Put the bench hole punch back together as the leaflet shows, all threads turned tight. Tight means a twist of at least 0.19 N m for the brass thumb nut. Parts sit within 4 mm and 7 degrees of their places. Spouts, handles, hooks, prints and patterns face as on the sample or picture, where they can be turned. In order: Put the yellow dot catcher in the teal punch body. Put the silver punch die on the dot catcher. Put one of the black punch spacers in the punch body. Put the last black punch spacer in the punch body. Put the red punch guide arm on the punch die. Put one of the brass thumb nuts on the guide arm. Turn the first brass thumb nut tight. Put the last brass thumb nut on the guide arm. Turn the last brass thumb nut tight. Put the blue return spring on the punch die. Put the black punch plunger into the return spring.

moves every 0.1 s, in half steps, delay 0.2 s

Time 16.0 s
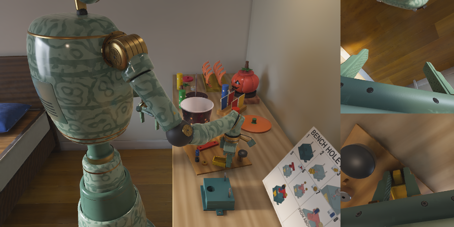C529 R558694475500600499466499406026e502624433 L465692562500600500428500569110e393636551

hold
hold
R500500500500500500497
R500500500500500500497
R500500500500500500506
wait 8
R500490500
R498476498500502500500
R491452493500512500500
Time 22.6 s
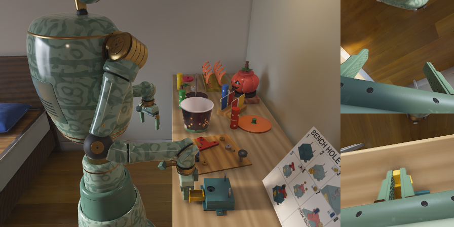C529 R508694429500600500493500600013e437625420 L465692562500600500428500569110e393636551

R494498503500496500500
R489498505500492502500
R496500502500494500500
R507502495
R511500493
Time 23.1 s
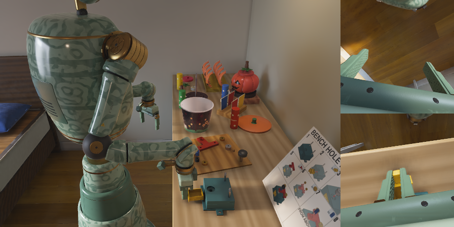C529 R506694430500600500490500600013e436625420 L465692562500600500428500569110e393636551

R511500493
R511500495
R508500499500502500500
R507500505500510500500
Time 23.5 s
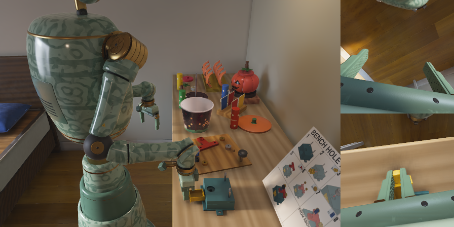C529 R508694429500600500489500599013e438625419 L465692562500600500428500569110e393636551

R507500511500514500500
R505500509500510502500
hold
hold
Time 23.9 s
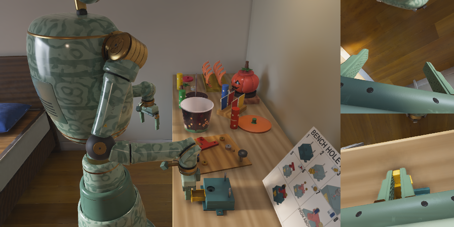C529 R510694430500600500495500600013e439626420 L465692562500600500428500569110e393636551

R500500500500500500500
hold
R506500503500502500500
R512500503500504500500
R526500503500506500500e523514511
R538500502e535516512
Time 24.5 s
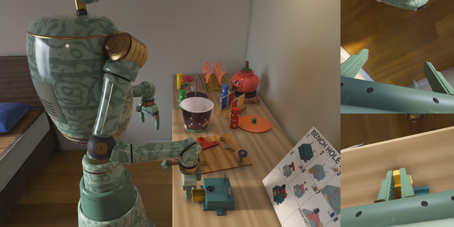C529 R511694430500600500497500600013e440627421 L465692562500600500428500569110e393636551

R544500501500502500500e541512507
R542500501e540508501
R530500502
R516498500
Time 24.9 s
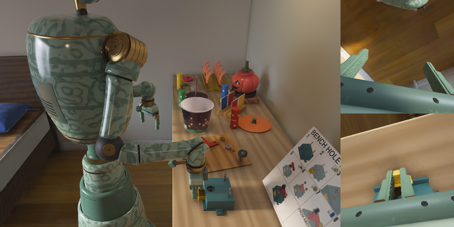C529 R518694431500600500500500600013e446629423 L465692562500600500428500569110e393636551

R508498501
hold
hold
R500500502500500500511
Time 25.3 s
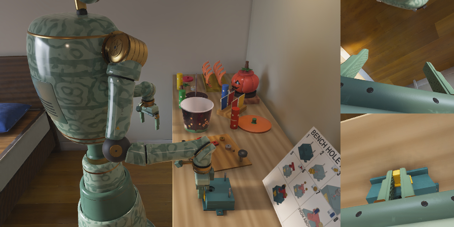C529 R522694431500600500500500600013e451630422 L465692562500600500428500569110e393636551

hold
hold
hold
R498498498
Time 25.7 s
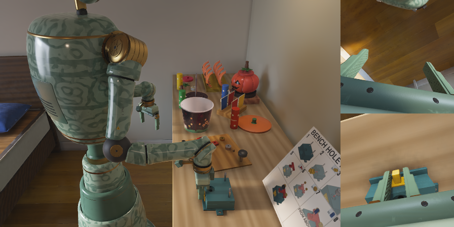C529 R522694431500600500500500600024e451630423 L465692562500600500428500569110e393636551

R500488498
R500476500
R500456500
R500442500500500500518
R505452509500492500500
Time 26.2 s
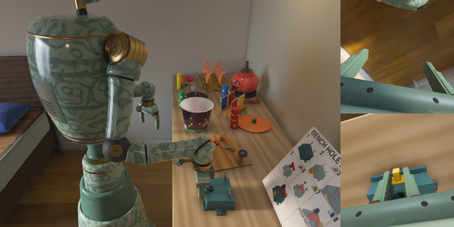C529 R522691431500600500500500600024e451630422 L465692562500600500428500569110e393636551

R515472524500482500500
R530488554500462500500
R545496580500442500500
R553500597500428500500e578514519
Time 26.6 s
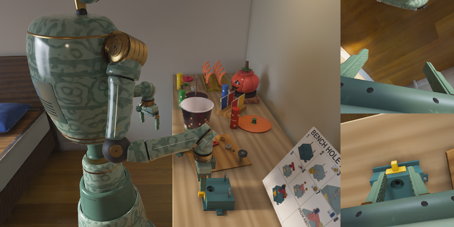C529 R524682433500600500494501600042e452629420 L465692562500600500428500569110e393636551

R558500606500422500500e587512528
R558498608500422500500e593506533
R558498608502422500500e594500539
R558498608502422500500e591498549
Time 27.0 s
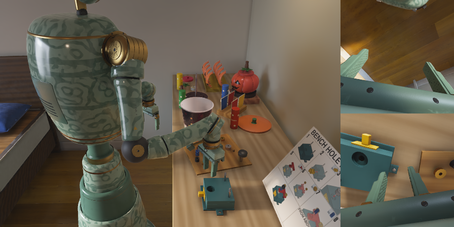C529 R534682453500600499447501585042e469631423 L465692562500600500428500569110e393636551

R558498608502422500500e588494559
R558498610502420500500e585488568
R559498612502420498500e582482576
R558498610502422498500e575478581
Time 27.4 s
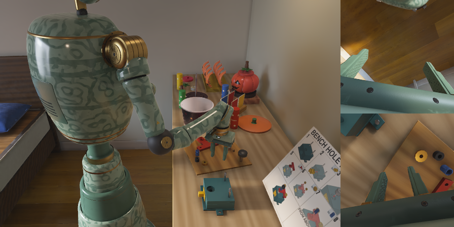C529 R547682475500600499409500542042e489631434 L465692562500600501428500569110e393636551

R552500603502426500500
R542510586502440500500
R529520560502458498500
R514522532502478498500
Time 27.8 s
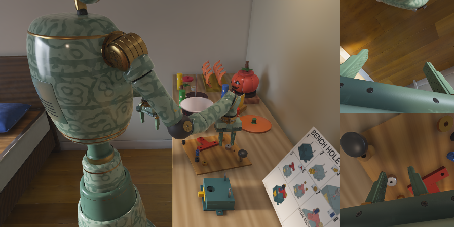C529 R559682497500600498401500485042e505626451 L465692562500600501428500569110e393636551

R505518513
hold
R498504502
hold
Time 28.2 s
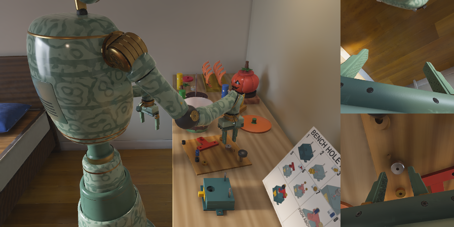C529 R564686505500600498406500466042e510623459 L465692562500600500428500569110e393636551

R498500500
hold
R498504500
R498512500
R498522500
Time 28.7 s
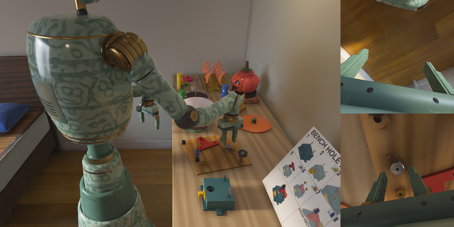C529 R564687506501600499406500466042e510623459 L465692562500600500428500569110e393636551

R500530500
R500526500
R500516500
hold
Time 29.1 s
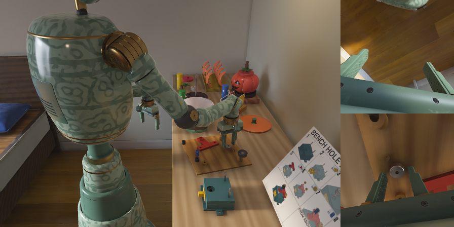C529 R564690505501600499406500466042e509623460 L465692562500600500428500569110e393636551

hold
hold
R498500500500500500485
hold
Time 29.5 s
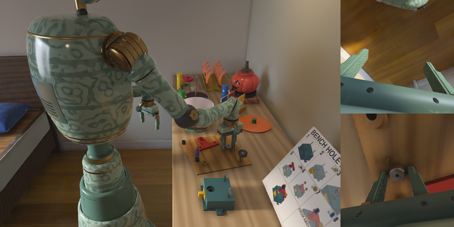C529 R564694506501600499406500466042e509623461 L465692562500600500428500569110e393636551

hold
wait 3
R500490500
R500476498
R499450492
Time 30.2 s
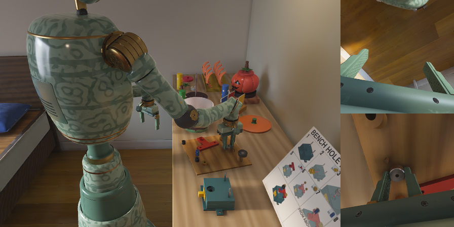C529 R564694506501600499406500466028e509623461 L465692562500600500428500569110e393636551

R494432483
R481436455500498500500
R470452428
R461474403500496502500
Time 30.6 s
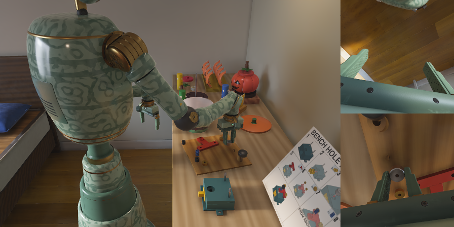C529 R563684504501600499406500466028e509624457 L465692562500600500428500569110e393636551

R456492392e456504398
R453500386500496502500e448498395
R451500385e446488395
R453500386500496500500e443480399
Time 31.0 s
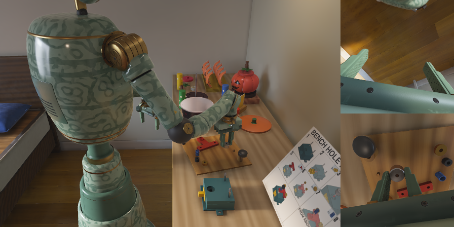C529 R555678486501600499407500464028e502625437 L465692562500600500428500569110e393636551

R451500383e437474406
R451500383500496502500e431472415
R451500385e426470427
R453500388498496500500e423470437
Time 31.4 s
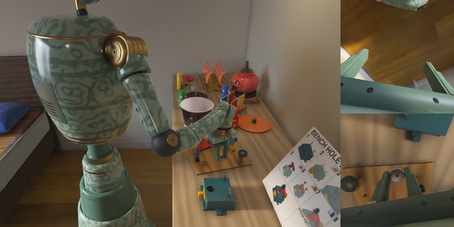C529 R545678462501600500408501462028e489622416 L465692562500600500428500569110e393636551

R456500394e425472449
R463506417
R475512443498498502500
R488516468
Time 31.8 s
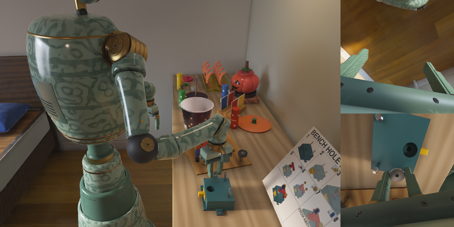C529 R536678441501600500409501459028e473616402 L465692562500600500428500569110e393636551

R495516489
R498510500500500500500
hold
hold
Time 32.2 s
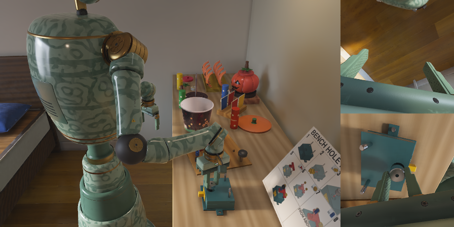C529 R532681430500600499409500458028e467614400 L465692562500600500428500569110e393636551

hold
R500500500
R500502500
R498506500
R498510502
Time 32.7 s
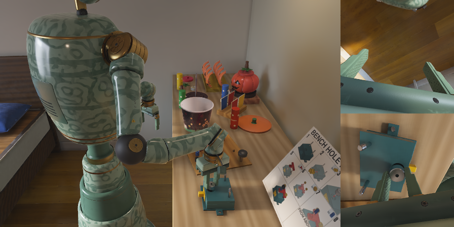C529 R532682431500600500409500458028e467614400 L465692562500600500428500569110e393636551

R500514502
R500514500
R500510500
R500506500
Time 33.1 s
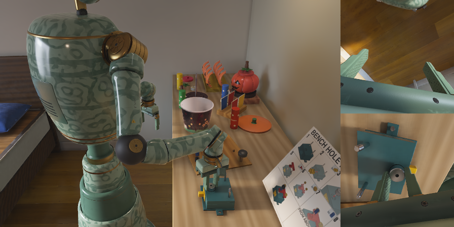C529 R531683431500600499409500458028e467615401 L465692562500600500428500569110e393636551

hold
hold
R500502500500500500509
hold
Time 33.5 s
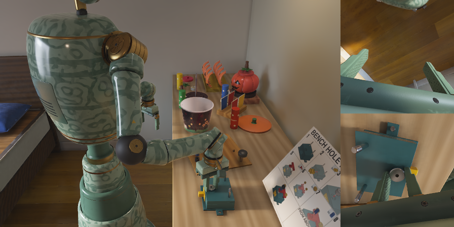C529 R531685431500600499409500458028e467616401 L465692562500600500428500569110e393636551

hold
hold
R500494500
R500484500
R500474504500500500494e498496496
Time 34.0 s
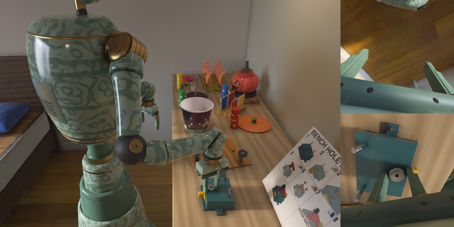C529 R531685431500600499409500458037e467616401 L465692562500600500428500569110e393636551

R497470508
R494474530
R491488557
R488498587
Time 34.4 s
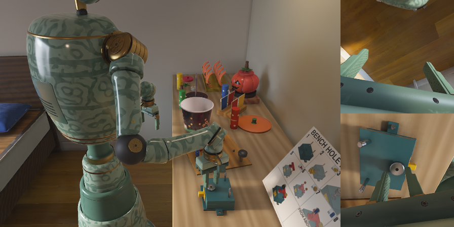C529 R531680432500600499409500458031e467615400 L465692562500600500428500569110e393636551

R485500607e528532538
R484498619e532538550
R482498619e533540558
R482502617e533540564
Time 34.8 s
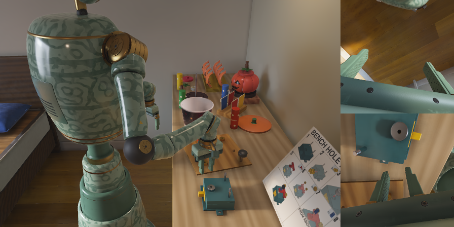C529 R529680448500600499409500458031e472619405 L465692562500600500428500569110e393636551

R482506615e528540574
R484516599
R487532575
R493536543
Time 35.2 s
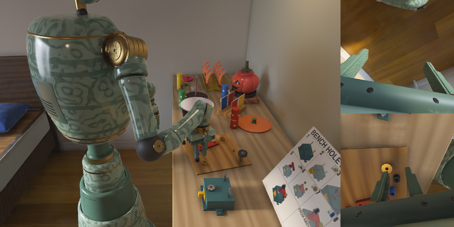C529 R525681476500600499409500458031e479627419 L465692562500600500428500569110e393636551

R496526518
R498514504
hold
hold
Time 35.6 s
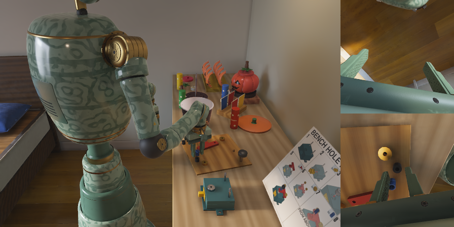C529 R524687484500600499409500458031e480631427 L465692562500600500428500569110e393636551

hold
R500504500
R500512500
R500522500
R500530500
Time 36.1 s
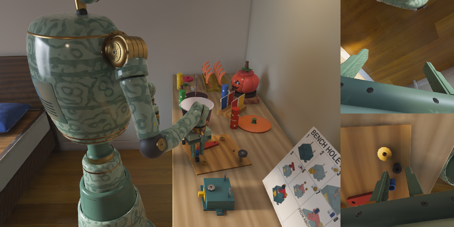C529 R524687484500600500409500458031e480631427 L465692562500600500428500569110e393636551

R500526500
R500516500
R500506500
hold
